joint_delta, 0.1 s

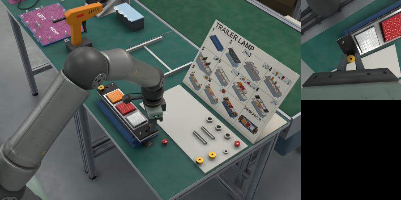R joints 6 39 19 99 -17 44 -135, 571 78 81, 0 0 -100, 39 92 0, 24. Torso joints 515. Base. Camera 36 -634 1089, 42 57 -70, 81 -59 1

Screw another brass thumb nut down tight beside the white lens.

R500501500500499499500495 B500500500
